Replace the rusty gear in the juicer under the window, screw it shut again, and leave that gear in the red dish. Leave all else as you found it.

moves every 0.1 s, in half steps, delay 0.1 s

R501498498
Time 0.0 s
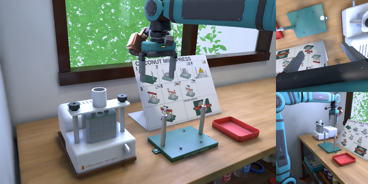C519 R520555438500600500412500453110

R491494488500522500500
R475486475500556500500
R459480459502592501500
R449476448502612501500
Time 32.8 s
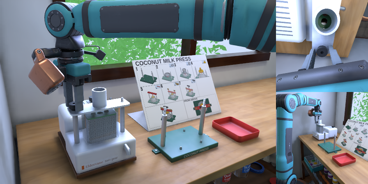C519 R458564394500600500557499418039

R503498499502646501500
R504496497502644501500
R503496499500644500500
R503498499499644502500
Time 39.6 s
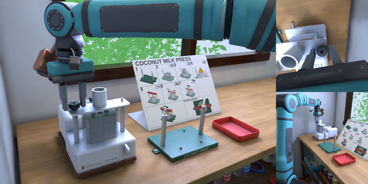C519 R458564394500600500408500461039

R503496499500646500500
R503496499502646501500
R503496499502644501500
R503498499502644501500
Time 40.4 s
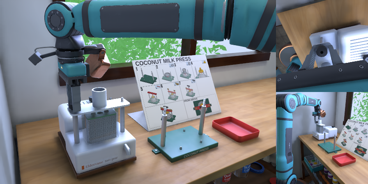C519 R458564394500600500469500595039

R503496499500546500460
R503496499500472500500
R503498499500412500500
R503498499500372500500
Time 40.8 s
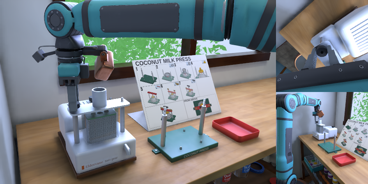C519 R458564394500600500464500593029

R503498499500358500500
R503498499500354500500
R503498499500354500500
R503498499500354500500
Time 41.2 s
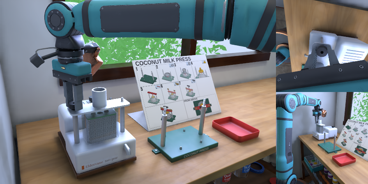C519 R458564394500600500411500545029

R503498499500356500500
R503498499500356500500
R503498499500356500500
R503498499500354500500
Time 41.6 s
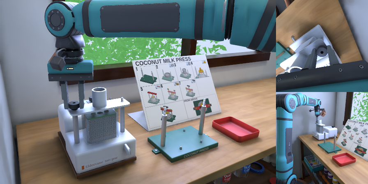C519 R458564394500600500406500465029

R503498499500354500500
R503498499501354498500
R503498499501356498500
R503498499500356500500
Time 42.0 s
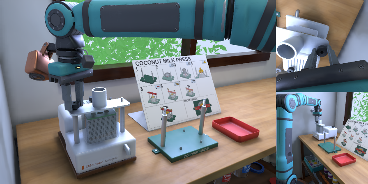C519 R458564394500600500463500407029

R503498499500356500500
R503498499500354500500
R503498499500354500500
R503498499500354500500
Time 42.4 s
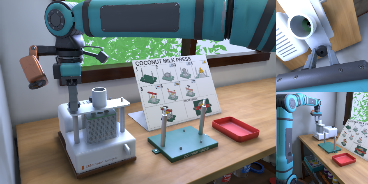C519 R458564394500600500544500410029

R503498499500356500500
R503498499500356500500
R503498499500356500500
R503498499500354500500
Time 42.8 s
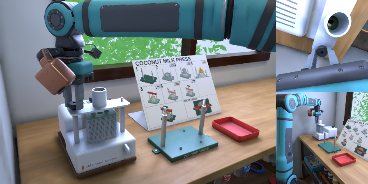C519 R458564394500600500598500482029

R503498499500354500500
R503498499500354500500
R503498499500362500500
R503498499500402500500
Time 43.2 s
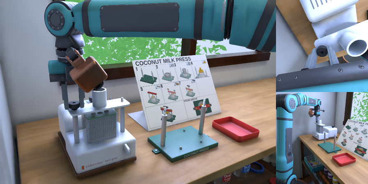C519 R458564394500600500585500552029

R503498499500446500500
hold
hold
hold
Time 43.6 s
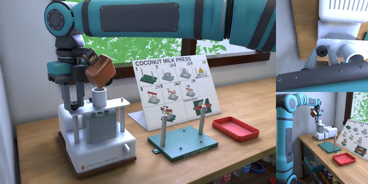C519 R458564394500600500571500571029

hold
R503498499500546500510
R503498499502590501500
R503498499502628501500
R503496499502638501500
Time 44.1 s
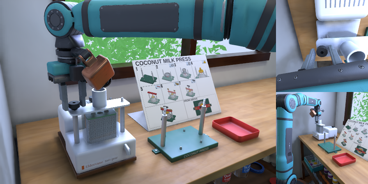C519 R458564394500600500592500539039

R503496499499640502500
R503496499499640502500
R503496499499640502500
R503496499500642500500
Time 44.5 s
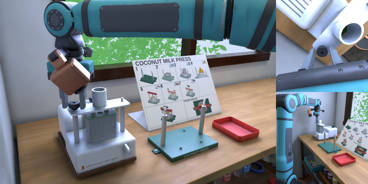C519 R458564394500600500595500470039

R503498499500642500500
R503498499500642500500
R503498499501640503500
R503496499501640503500
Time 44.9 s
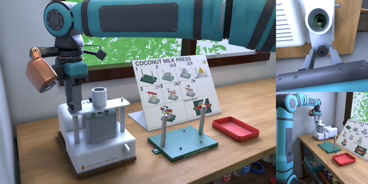C519 R458564394501600500543499410039

R503496499502640501500
R503496499500640500500
R503498499500640500500
R503498499502640501500
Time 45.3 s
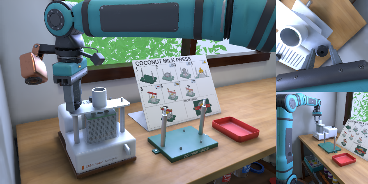C519 R458564394500600500465500406039

R504498497502642501500
R504496497502634501500
R503496499500596500500
R503496499500544500460
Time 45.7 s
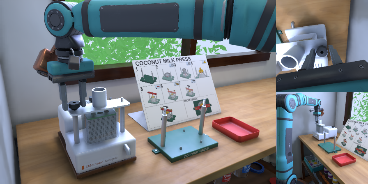C519 R458564394500600500409500459039

R503498499500472500500
R503496499500414500500
R503496499500376500500
R503496499500362500500
